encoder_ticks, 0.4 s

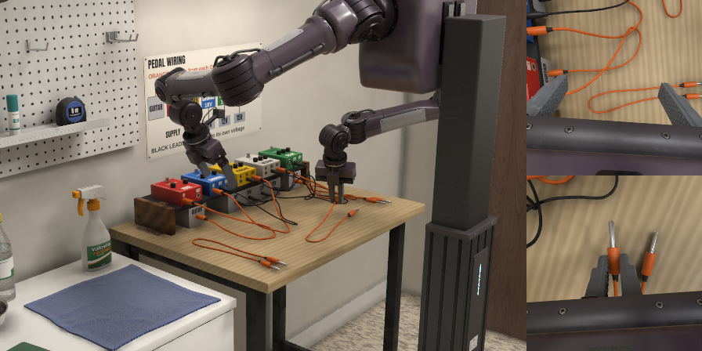R joints 1 24 -45 96 -28 -87 142, 341 -132 46, 11 -28 -95, -93 -37 0, 13. L joints 41 57 -53 83 -78 5 4, 445 265 182, -10 -46 -88, -98 21 0, 110. Torso joints 913. Base. Camera -833 1639 741, 61 -74 -28, -77 -64 1
2063,2318,1532,3143,1731,1057,3666,13,2520,2692,1444,2991,1157,2101,2090,110,913,0,0,2048

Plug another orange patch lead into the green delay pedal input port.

2091,2326,1732,3186,1473,1138,3347,0,2520,2692,1443,2990,1157,2102,2089,110,913,0,0,2048
